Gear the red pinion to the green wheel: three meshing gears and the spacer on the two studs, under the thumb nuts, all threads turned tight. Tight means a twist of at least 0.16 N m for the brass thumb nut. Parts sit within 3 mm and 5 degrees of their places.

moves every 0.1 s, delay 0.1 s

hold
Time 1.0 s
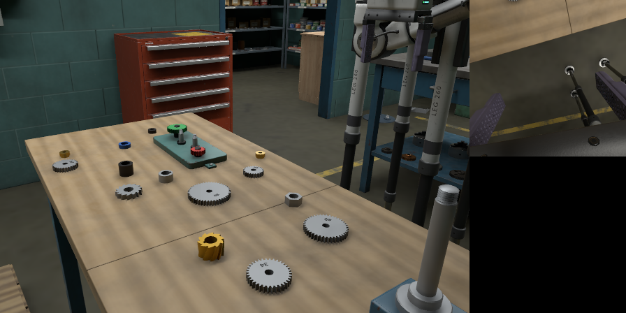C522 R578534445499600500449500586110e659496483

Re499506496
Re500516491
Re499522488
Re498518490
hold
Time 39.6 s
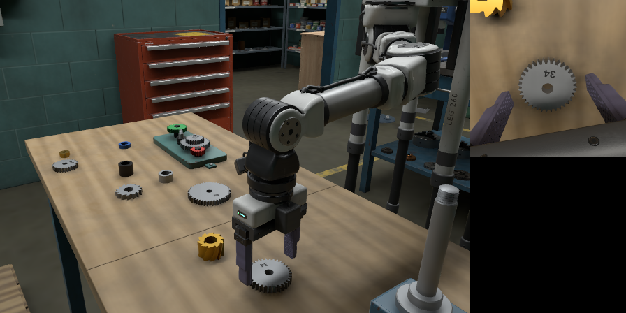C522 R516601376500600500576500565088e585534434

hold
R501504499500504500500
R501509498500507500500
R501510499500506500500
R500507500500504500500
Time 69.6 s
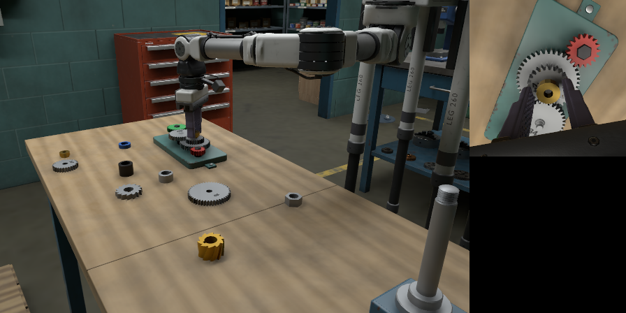C522 R475591509500600500470500405035e546528453

R500500500500496500500e499496501
R500500500500475500500e499495501
R500500500500453500500
R501500500500443500500e500499500
R500500500499441501500e502496499
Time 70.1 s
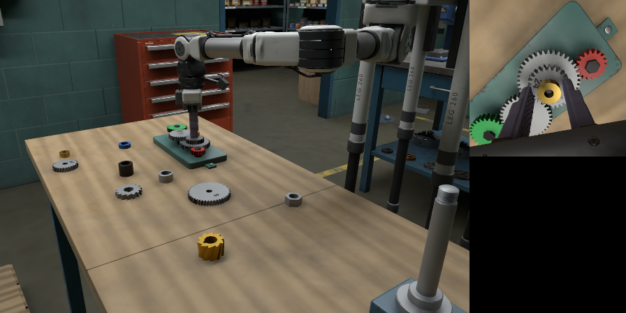C522 R475591509500600500517500401035e546527453

R500500500499441501500e501494500
R500500500500441500500
R500500499500440500500e499496501
R500500500499440500500
R500500500499441501500e501495500
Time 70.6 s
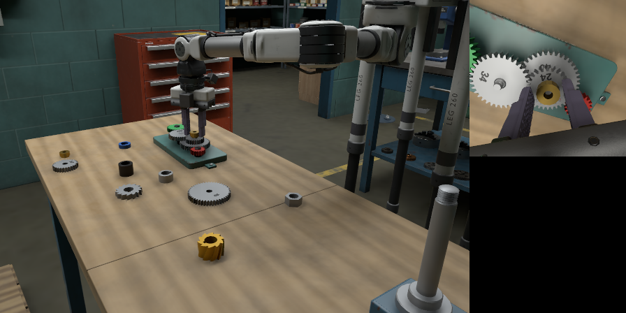C522 R475591509500600500596500472035e546525453

R500500500500441501500
R500500500500441500500e499496501
R500500500499441500500
R500500500499441500500e500493501
R500500500500441500500
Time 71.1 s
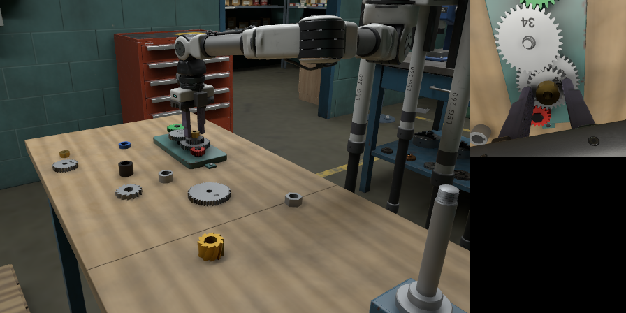C522 R475591509500600500568500574035e546523453

R500499500500441501500e500494501
R500500500499441501500e500493501
R500500500499440500500e499493502
R500500500500440500500e499494502
R500500500500441501500e501492501
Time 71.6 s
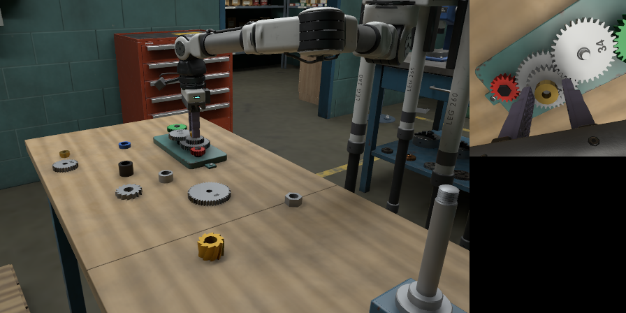C522 R475591509500600499474501596035e546519454

R500500500500441501500
R500500500500441500500e500492502
R500500499500441500500
R500500500499441500500e500491502
R500500500499445500465
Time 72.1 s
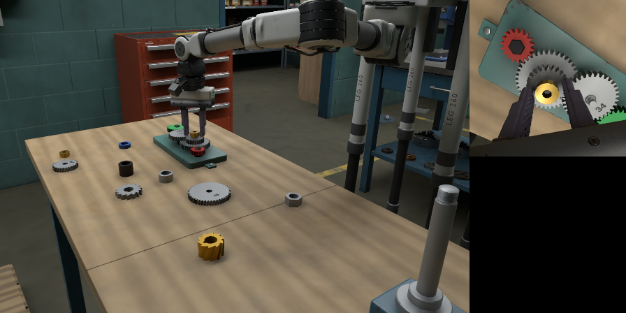C522 R475591509500600500400500508035e546515455

R500500500500464501500
R500500500500485501500
R500500500500496500500
hold
hold
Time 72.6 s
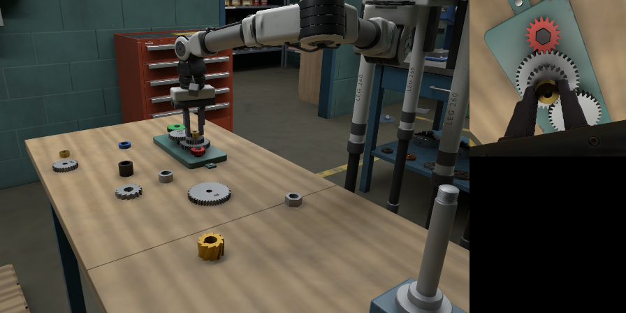C522 R475591509500600500407500464026e546514455

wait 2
R500500500500525500500e500501500
R500500500500550499500
R500500500500559499500e500508498
R500500500501559499500
R500500500501559499500e500508498
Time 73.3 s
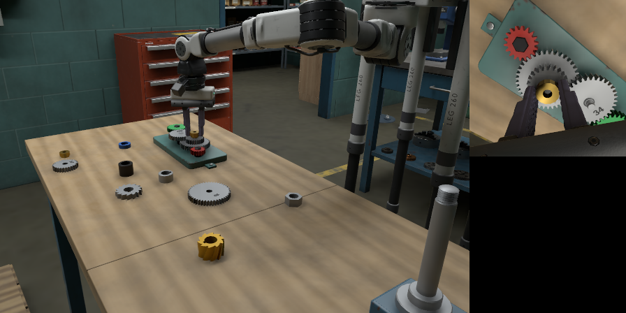C522 R475591509500600499402500522026e546516455

R500500500501560499500
R500500500500560499500e499505500
R499500500500560499500
R499500501500560499500e499505500
R499500501500559500500
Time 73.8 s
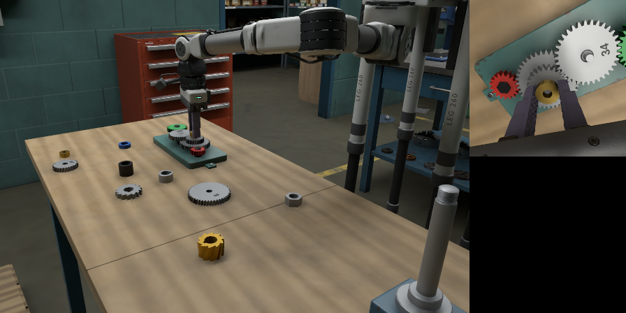C522 R475591509500600500467500594026e546520454

R499500501501559500500e499504500
R499500501501560500500
R499500501501560500500e499505500
R499500501501560499500
R500500502501560499500e501504499
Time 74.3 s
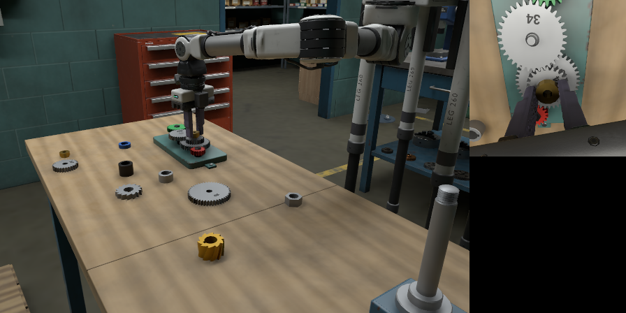C522 R475591508500600499578500563026e546523453

R500500502501560499500
R500500502501560499500e499505500
R500500502501560499500e499504500
R500500502501560499500e500502500
R500500502501559499500
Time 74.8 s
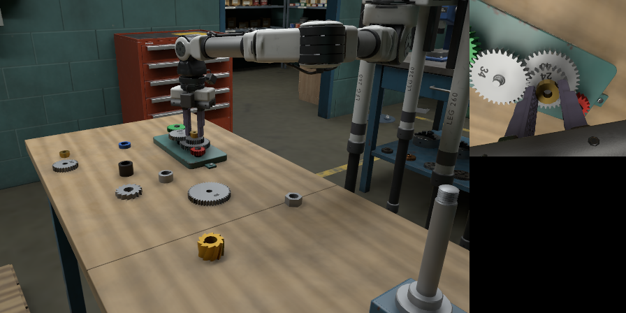C522 R475591508499600499590500457026e546525453

R500500502501559499500e500503500
R501500501501560499500
R501500501500560499500e498503501
R501500501500556499510
R501500501500535499509
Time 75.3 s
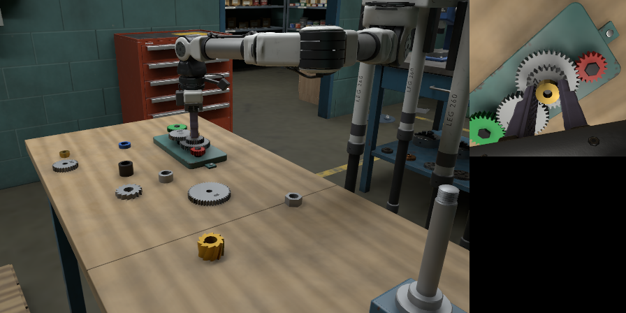C522 R475592509499600500500500400026e546527453

R501500501500513499500
R500500501
R500500500500495500500e499497501
R500500500500475500500e501494500
R500500500500453500500
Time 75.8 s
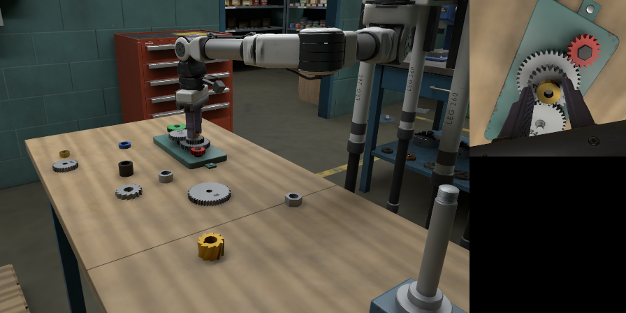C522 R475592509500600500472500404035e546528453

R500500500500443500500e500499500
R500500500499441501500
R500500500499441501500e499496501
R500500500500441500500
R500500500500440500500e499496501
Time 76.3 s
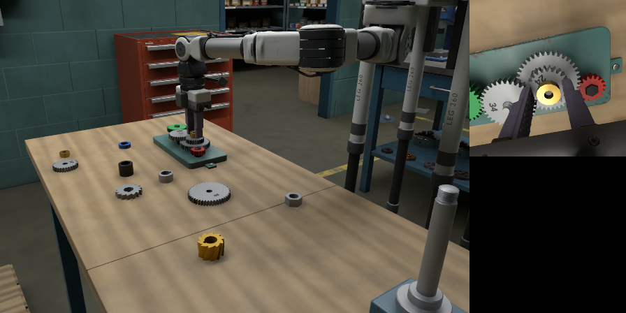C522 R475592509500600500566500425035e546526453

R500500500499440500500
R500500500499441501500e500493501
R500500500500441501500
R500500500500441500500e501494500
R500500500500441500500
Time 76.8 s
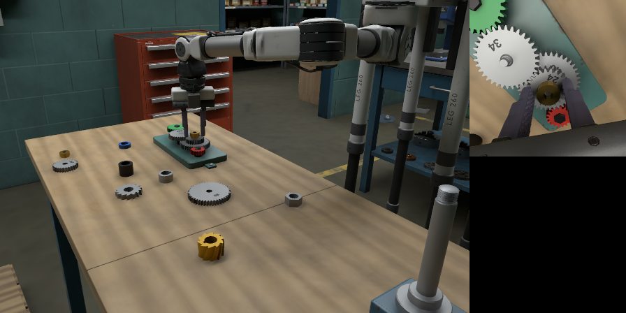C522 R475592509500600500596500527035e546524453

R500500500499441500500e501495500
R500500500499441500500
R500500500499441501500e500494501
R500500500500441501500e500492501
R500500500500441500500
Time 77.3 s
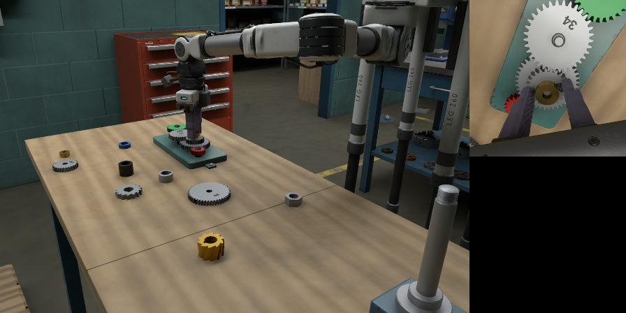C522 R475592509500600499519501598035e546521454

R500500500500440500500e500494501
R500500500500440501500
R500499500499441501500e500491502
R500500500500441500500
R500500500500445500465e500492502
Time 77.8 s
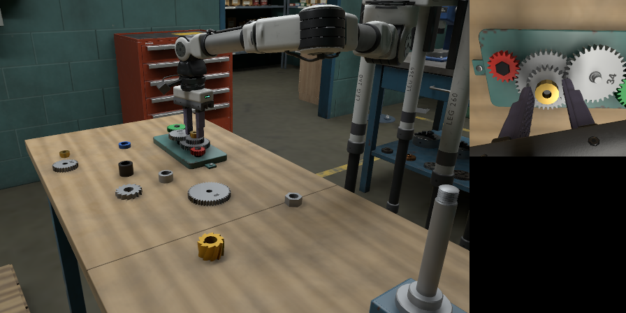C522 R475592509500600500420500560035e546518454

R500500499500464500500
R500500500500485500500
R500500500
hold
hold
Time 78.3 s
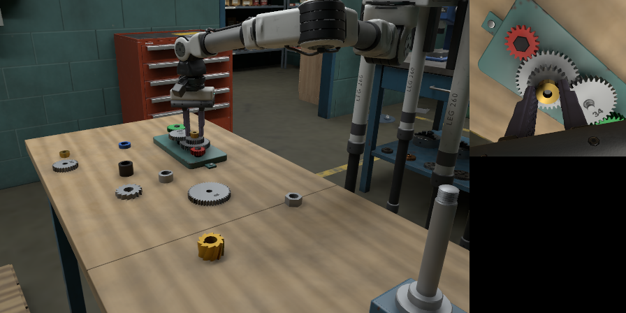C522 R475592509500600500400500508026e546515455

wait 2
R500500500500524500500
R500500500500549500500e501505498
R500500500501558500500
R500500500501558499500e499508499
R500500501500558499500
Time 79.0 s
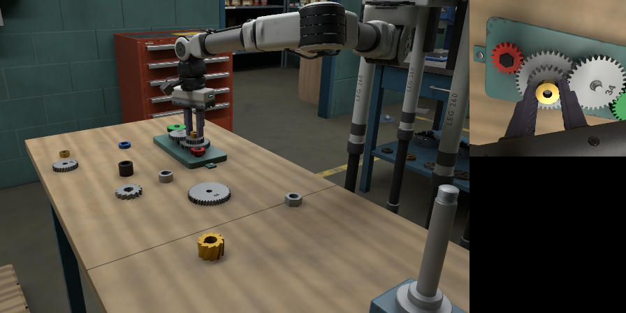C522 R475592509500600500421500562026e546518454

R500500501500559500500e500505499
R500500501501559500500
R499500501501558499500e499505500
R499500501500558499500
R499500501501559500500e501503499
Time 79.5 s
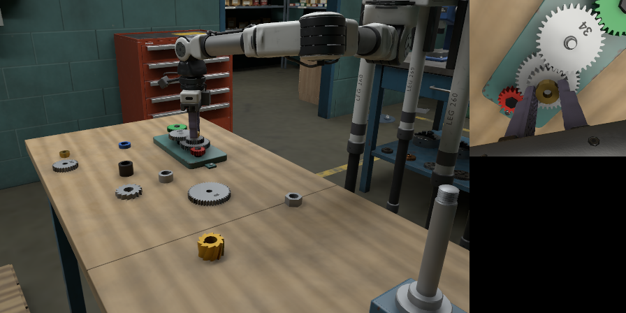C522 R475592509500600500508500600026e546521454

R500500501501559500500
R500500501501559500500e499505500
R500500501501558499500
R500500502501558499500e499506500
R500500502501559499500e498504501
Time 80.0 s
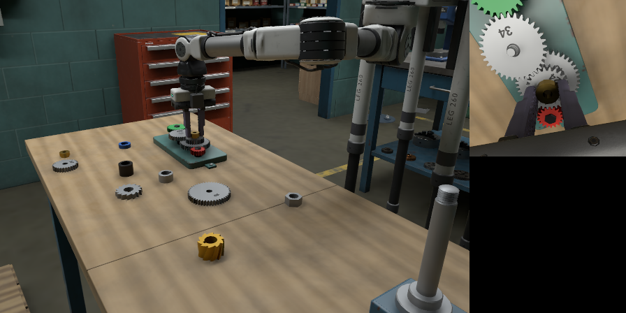C522 R475592508500600499596500528026e546524453

R500500502501559499500
R500500502501559499500e500503500
R500500501501559499500
R500500501501558498500e500503500
R500500501500558499500
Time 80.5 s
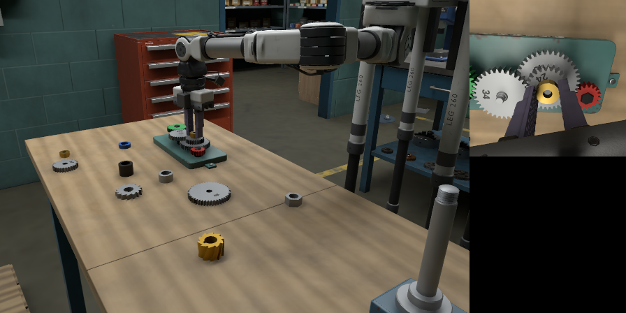C522 R475592508499600500568500426026e546526453

R500500501500559499500e500502500
R500500501500556499500
R500500501500536500500
hold
R500500501500503500500
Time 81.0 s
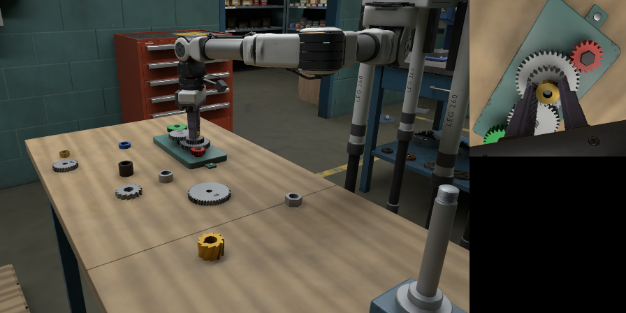C522 R475592509500600500481499402026e546528453

hold
hold
R500500501500501500513
hold
hold
hold
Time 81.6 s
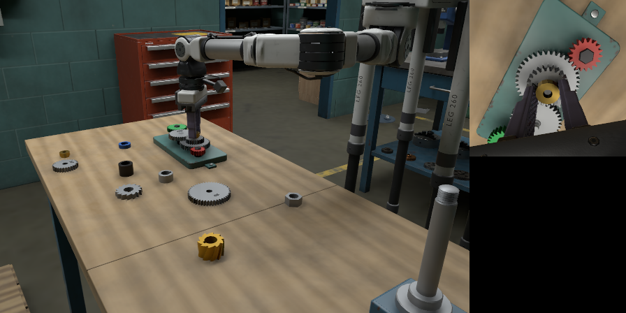C522 R475592509500600500478500402034e546528453

hold
hold
R500498500
R500496500
R500494500e499494501
R499493499500498500500e499493501
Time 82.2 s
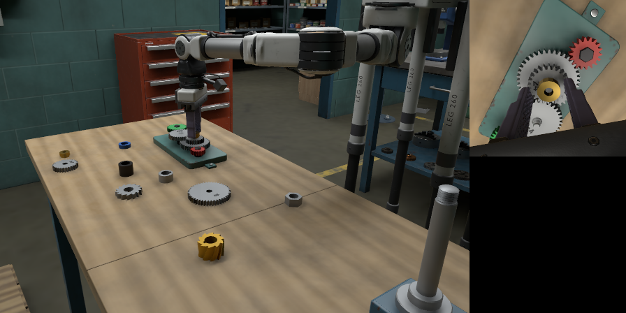C522 R475591509500600500478500402039e546528453

R497492499500488500500e498494502
R495491499500476500504e497495503
R492490498500466500500e496494504
R490491497500458500500e495494505
R487493497500455500500e493494507
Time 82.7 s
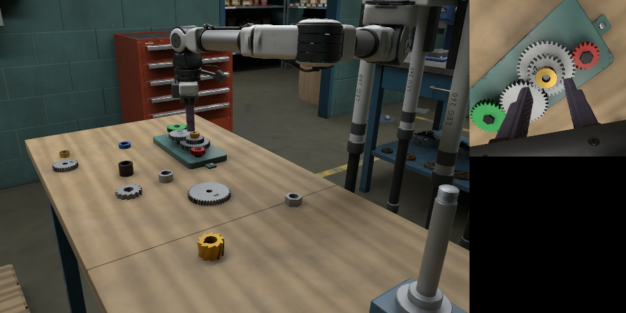C522 R472586508500600500518500402039e545524454

R484495496499454500500e491494509
R481496496499454501500e491496509
R480498496500455501500e490497510
R480500496500455500500e488498512
R480500495499454500500e490499511
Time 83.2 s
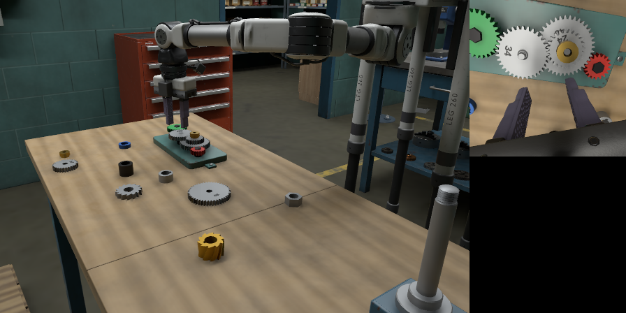C522 R462584506500600500587500450043e541522459

R481500496499454501500e490499511
R482501496499454501500e490500511
R483500496500454500500e491499511
R484500497500455500500e490498512
R485500497499455501500e491498511
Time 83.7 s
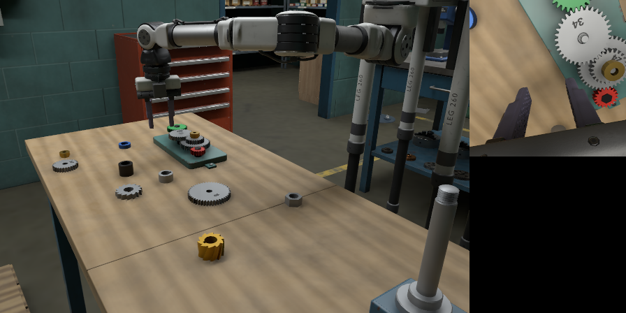C522 R453584504501600500597499526043e535521465

R486500497499454501500e492499510
R487500497499454500500e494499510
R488500498500455500500e493499510
R489500498499455501500e494499509
R490500497499457501500e493499509
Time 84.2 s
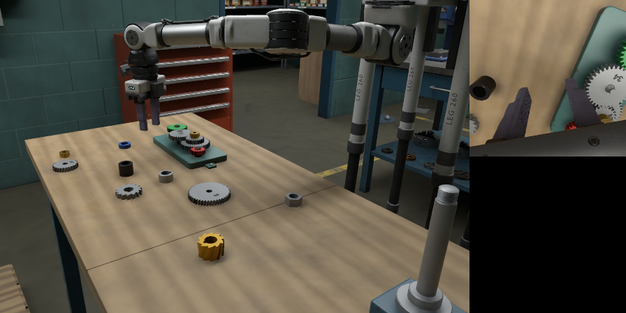C522 R445584503500600500535499594043e530521471

R491500498500473500500
R492500499
R493500499500499500500
R494500499
R495500499
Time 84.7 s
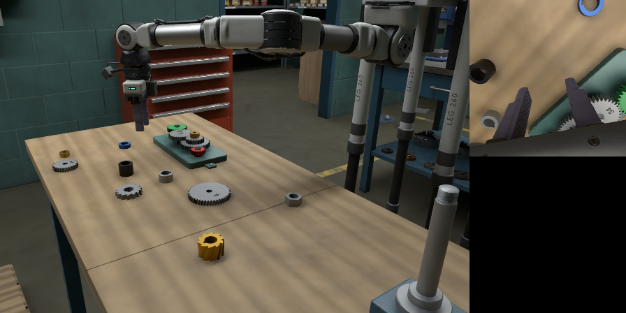C522 R441584502500600500503500600043e527521475

R496500499
R497500499
hold
R499500500
hold
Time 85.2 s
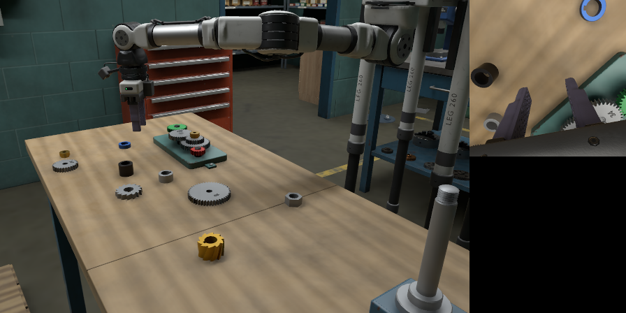C522 R439584502500600500503500600043e526522477

hold
hold
B503498500
B511492500
B522484499
B533476499
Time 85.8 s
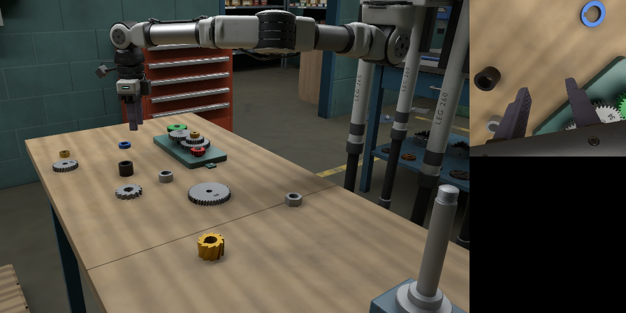C522 R436583502500600500503500600043e524522478

B541470499
B546466499
B548464499
B548465499
B544468499
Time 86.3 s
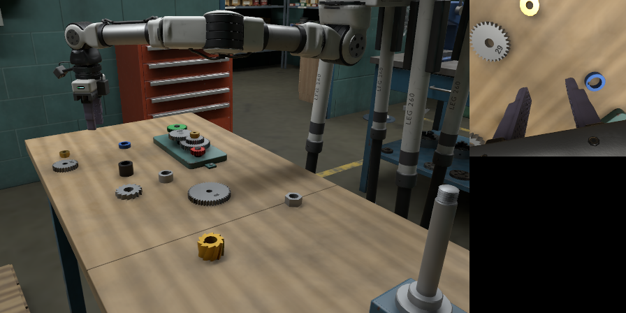C522 R406584504500600500504500600043e496522480

B537473499
B528479499
B517487499
B506495500
hold
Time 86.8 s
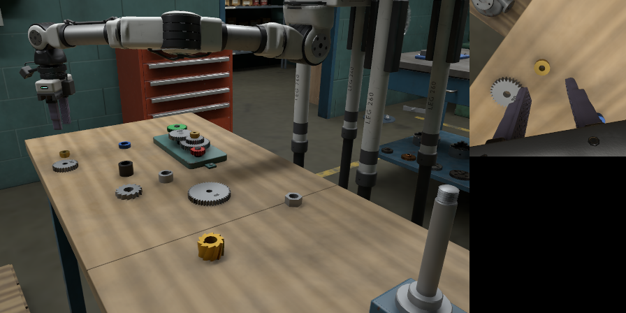C522 R385584506501600500504500600043e473522482

hold
hold
hold
hold
R500501500
R499507499500499500500
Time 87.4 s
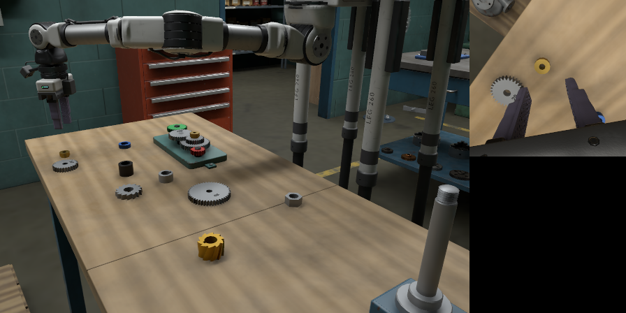C522 R386584506500600500504500600043e473522481

R498514498500498500500
R498522496500498500500
R497527496500498500500
R498526497500498500500
R498522498
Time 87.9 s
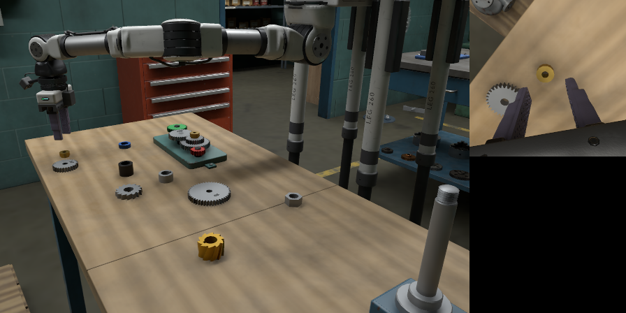C522 R385593505500600500501500600043e472527482

R499515499
R500509500500499500500e500501501
R500505500
hold
hold
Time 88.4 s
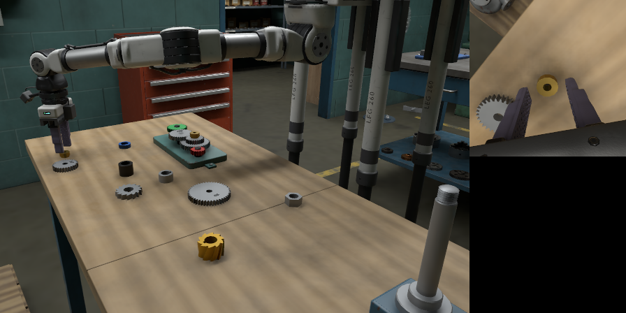C522 R385600504500600500499500600043e472530483

hold
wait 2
R501505500
R501509499
R500510499
R500507500
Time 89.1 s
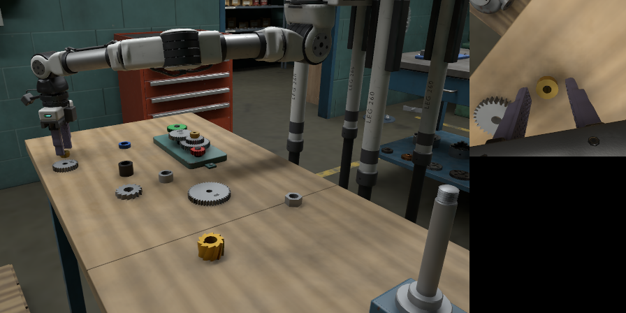C522 R385602504500600500499500600043e472532483

R500504501
R500501500
hold
R500500500500500500460
R500500500500500500460
R500500500500500500460
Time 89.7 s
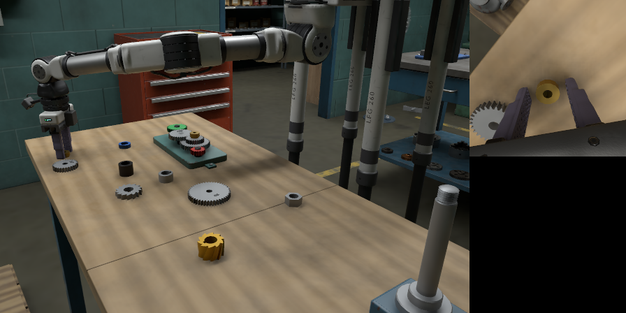C522 R385604504500600500499500600043e472533483

hold
R500500500500500500471
hold
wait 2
R500493500
R500484500
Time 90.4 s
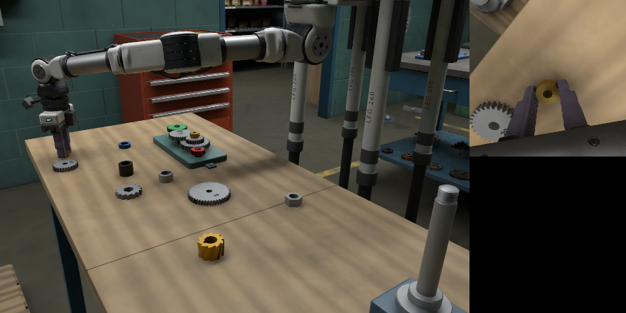C522 R385604504500600500499500600026e472533483

R500472500499495501500
R501462500499489500500e503478498
R508454501500485500500e507472492
R517451503500482500500e513468485
R533462506500481500500
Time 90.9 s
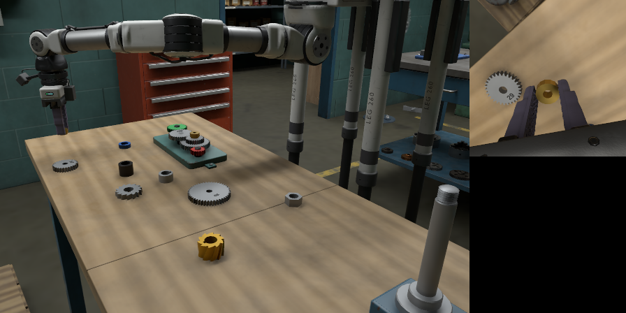C522 R387585504499600499482500598026e474524480

R548478509500481500500
R556491510501481500500e535480463
R558497510501481499500e535481468
R559500511501481499500e534483473
R559501511500481499500e533485477
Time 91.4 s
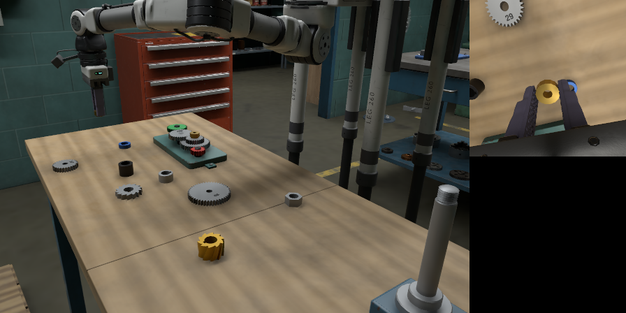C522 R414576509499600500448500585026e490510463

R559501511500481499500e533485480
R558500511501481499500e531494480
R554500511501481500500e529502480
R549501510500482500500
R543501509500485499500
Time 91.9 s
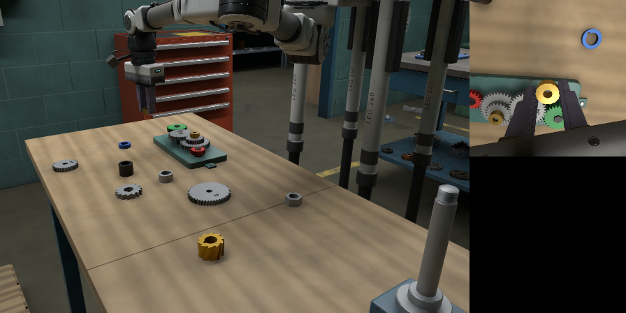C522 R445576515499600500421500562026e507505452

R537501507501488499500e518503490
R530502506501493500500e514513489
R523503505e509513492
R515504503
R509504502
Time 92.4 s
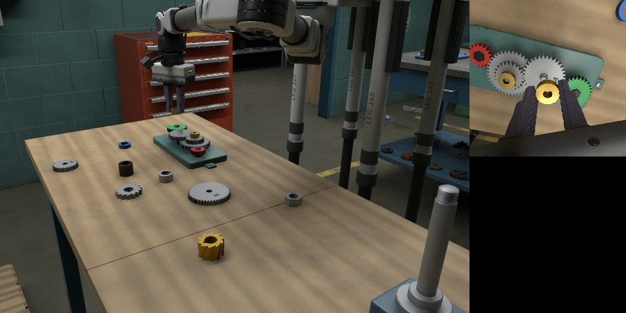C522 R461577517500600500413500549026e516507446

R504503501
hold
R500500500
hold
R500501500
R500507500
R501514501
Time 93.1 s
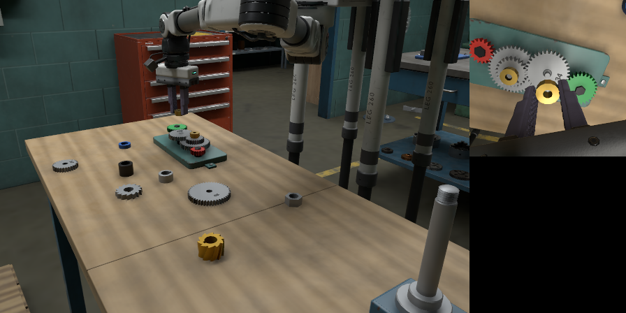C522 R464579518500600500413500549026e517508445

R501519501
R501520501
R501517500
R500511500
R500505500
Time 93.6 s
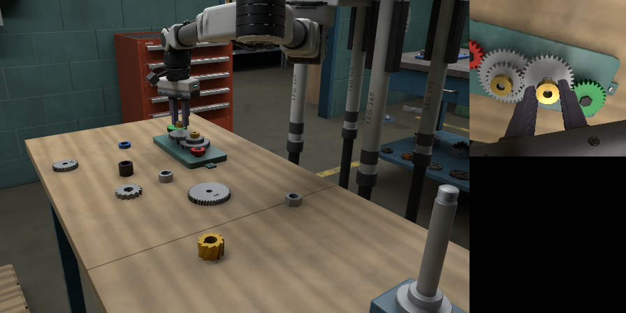C522 R464588518500600500413500549026e515513445

hold
hold
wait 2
R500501500
R500502500
R500503501
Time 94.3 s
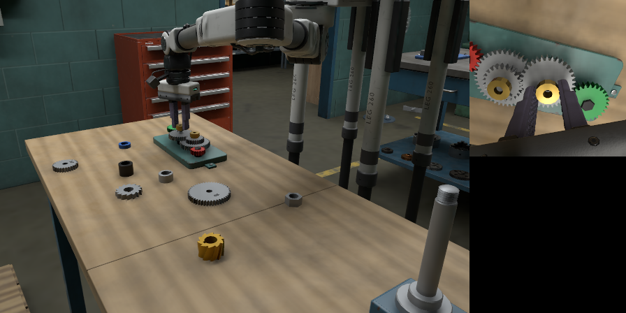C522 R464590518500600500413500549026e515513445

R500503501
R500503500
R500500500
hold
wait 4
R500500501500525500500
